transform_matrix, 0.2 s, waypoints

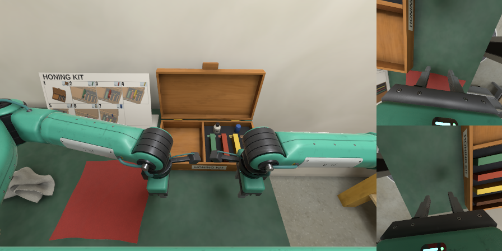R 350 -159 912, 3 -1 -100, 100 -3 3, 46. L 350 73 910, 2 0 -100, -100 2 -2, 45. Base. Head 0 48. Camera 133 0 1434, 66 0 -75, 0 -100 0
right matrix: 0.030 0.999 0.028 0.350 1.000 -0.030 -0.007 -0.159 -0.006 0.029 -1.000 0.912; gripper: 0.046
left matrix: -0.022 -0.999 0.025 0.350 -1.000 0.022 -0.004 0.073 0.003 -0.025 -1.000 0.910; gripper: 0.045
base: 0.000 0.000 0.000
head: 0.000 0.846

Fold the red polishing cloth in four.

right matrix: 0.024 0.999 0.029 0.350 1.000 -0.023 -0.004 -0.159 -0.004 0.029 -1.000 0.912
left matrix: -0.026 -0.999 0.023 0.350 -1.000 0.026 -0.002 0.072 0.001 -0.023 -1.000 0.910
base: -0.012 0.037 -0.003
